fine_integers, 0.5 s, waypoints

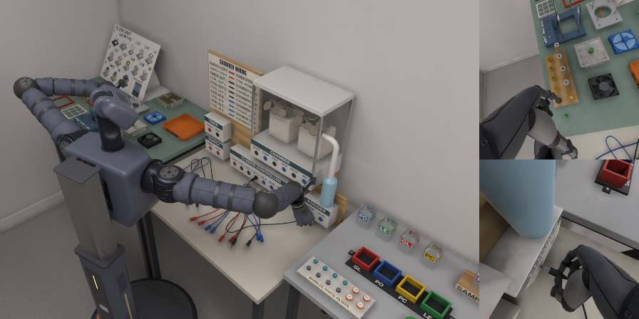R 502 -563 836, 43 35 -83, -21 -86 -47, 1, tips 19 35 105, 18 58 107, 7 45 62, -10 43 55, -22 42 50. L 414 340 1057, 17 -49 -85, 0 -87 50, 72, tips 15 12 123, 16 -106 124, 6 -44 74, -10 -40 66, -21 -39 60. Base. Camera -743 -964 2133, 69 40 -61, 51 -86 1
50161,-56282,83593,-26182,4362,-5361,123,1873,3542,10524,1847,5794,10687,657,4538,6222,-1046,4343,5506,-2198,4210,5034,41352,34005,105683,26083,588,2296,7210,1514,1228,12300,1550,-10559,12377,617,-4406,7392,-989,-4022,6625,-2102,-3914,5951,0,0,0

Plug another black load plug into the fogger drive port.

51973,-56513,83517,-26178,4457,-5378,0,2039,5255,9613,2182,4167,9650,659,4536,6231,-1046,4343,5606,-2149,4211,4981,41377,34013,105677,26084,590,2293,7157,1508,1199,12309,1570,-10571,12419,615,-4405,7382,-996,-4032,6565,-2157,-3914,6013,-10,0,-7
